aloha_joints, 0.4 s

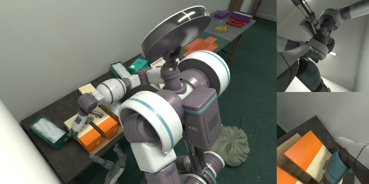R joints 82 9 -81 104 42 -78 -8, 550 241 101, 33 -26 -91, 0 96 -27, 119, tips 21 -17 150, 30 134 151, 6 134 152. L joints -25 14 11 123 4 101 -38, 215 306 305, 56 15 82, 60 61 -52, 119, tips 21 14 152, 30 -130 154, 6 -130 154. Torso joints 457. Base. Camera -184 508 1100, 49 -52 -70, -73 -69 0
[-0.434, 0.246, 0.198, 2.144, 0.070, 1.761, -0.656, 1.00, 0.021, 0.014, 0.152, 0.030, -0.130, 0.154, 0.006, -0.130, 0.154, 1.425, 0.153, -1.422, 1.821, 0.738, -1.359, -0.146, 1.00, 0.021, -0.017, 0.150, 0.030, 0.134, 0.151, 0.006, 0.134, 0.152, 0.457, 0.000, 0.000, 0.000]

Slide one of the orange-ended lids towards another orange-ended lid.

[-0.434, 0.246, 0.198, 2.144, 0.070, 1.761, -0.656, 1.00, 0.021, 0.013, 0.152, 0.030, -0.130, 0.154, 0.006, -0.130, 0.154, 1.420, 0.194, -1.415, 1.857, 0.744, -1.358, -0.153, 1.00, 0.021, -0.017, 0.150, 0.030, 0.133, 0.152, 0.006, 0.134, 0.152, 0.457, 0.000, 0.000, 0.000]
